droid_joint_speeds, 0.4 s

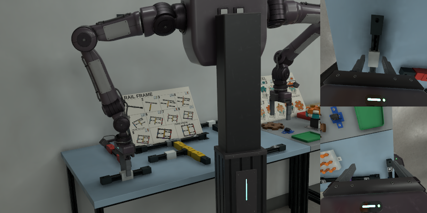R joints 75 83 -119 111 -49 -16 13, 298 -388 151, 0 0 -100, -99 -17 0, 110. L joints 34 82 -119 104 -5 -21 21, 112 408 35, 0 0 -100, 96 27 0, 50. Torso joints 901. Base. Camera -1293 496 602, 96 -17 -21, -19 -98 -6

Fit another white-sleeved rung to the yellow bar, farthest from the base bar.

[0.00, 0.00, 0.00, 0.00, 0.00, 0.00, 0.00, 0.00, -0.06, -0.14, 0.00, -0.15, 0.05, 0.02, 0.05, 0.54, 0.000, 0.000, 0.000, 0.000]
